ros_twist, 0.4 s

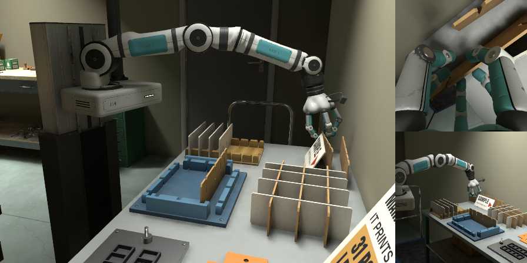R 762 403 64, 29 0 -96, -91 -31 -28, 39, tips 0 -27 146, 26 -8 147, 16 22 147, -16 22 147, -26 -8 147. Base. Camera 1022 -809 416, -53 80 -28, 83 56 0

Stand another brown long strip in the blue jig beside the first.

twist: {linear: {x: 0.000, y: 0.000, z: 0.000}, angular: {x: 0.00, y: 0.00, z: 0.00}}
gripper: {position: 0.024}
thumb: {thumb_x: 0.000, thumb_y: 0.013, thumb_z: 0.002}
index: {index_x: -0.015, index_y: 0.005, index_z: 0.000}
middle: {middle_x: -0.011, middle_y: -0.013, middle_z: 0.000}
ring: {ring_x: 0.007, ring_y: -0.010, ring_z: 0.000}
little: {little_x: 0.015, little_y: 0.005, little_z: 0.000}
cmd_vel: {linear: {x: 0.000, y: 0.000}, angular: {z: 0.000}}
